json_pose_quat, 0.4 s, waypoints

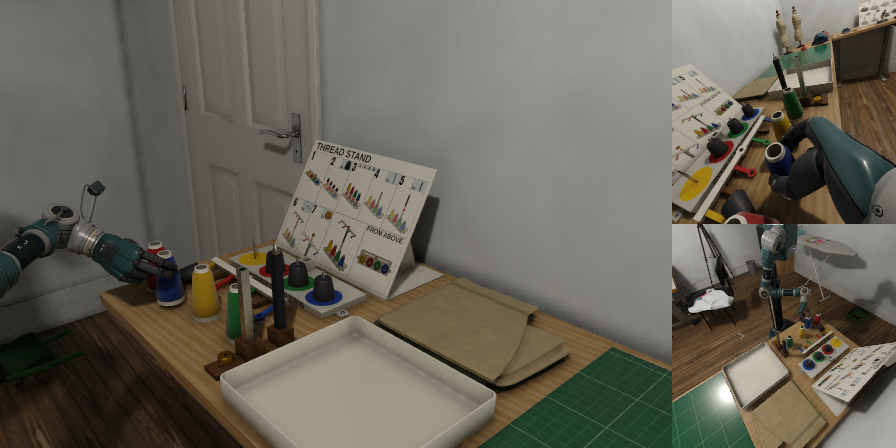R 387 -277 873, 73 -35 -59, -43 -90 1, 38, tips 15 19 124, 23 71 125, 6 73 126, -10 40 59, -21 40 53. Base. Camera -473 -1095 1384, 84 41 -35, 43 -90 -2
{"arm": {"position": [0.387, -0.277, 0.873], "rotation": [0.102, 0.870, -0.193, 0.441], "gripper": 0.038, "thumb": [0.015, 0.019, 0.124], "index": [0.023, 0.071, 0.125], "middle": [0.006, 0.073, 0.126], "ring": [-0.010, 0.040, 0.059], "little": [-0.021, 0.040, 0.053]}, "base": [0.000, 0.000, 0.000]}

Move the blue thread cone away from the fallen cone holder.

{"arm": {"position": [0.337, -0.283, 0.878], "rotation": [0.106, 0.872, -0.208, 0.430], "gripper": 0.023, "thumb": [0.016, 0.040, 0.119], "index": [0.022, 0.060, 0.123], "middle": [0.005, 0.064, 0.123], "ring": [-0.010, 0.042, 0.056], "little": [-0.021, 0.041, 0.051]}}
